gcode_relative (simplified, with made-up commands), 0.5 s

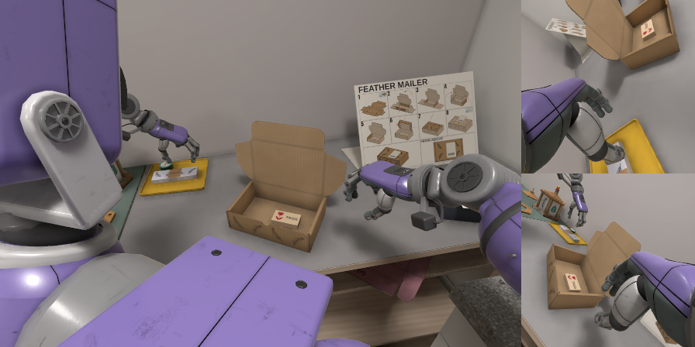R 498 -227 174, 19 28 -94, 54 77 34, 35, tips 15 22 124, 24 72 125, 7 72 125, -10 40 66. L 570 318 131, 16 15 -98, -57 82 3, 59, tips 15 -10 124, 24 -83 125, 6 -84 125, -10 -40 66. Base. Camera 45 -249 558, 72 40 -57, 43 -90 -7

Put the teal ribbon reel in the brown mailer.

T1 G91 G1 X0.0 Y0.0 Z0.0 A0.0 B0.0 C0.0 S35.2
T2 G91 G1 X47.1 Y106.6 Z2.3 A1.9 B-4.3 C9.7 S59.1
